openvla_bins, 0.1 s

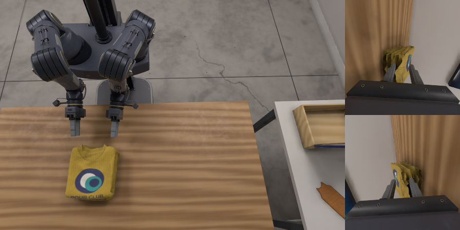R -452 86 996, 3 100 -4, -6 4 100, 38. L -274 92 1005, -9 100 -4, 6 -4 -100, 38. Base. Camera 1892, 6 -37 -93

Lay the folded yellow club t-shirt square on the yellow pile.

128 126 127 128 128 128 87 128 126 128 128 128 128 87 128 128 128
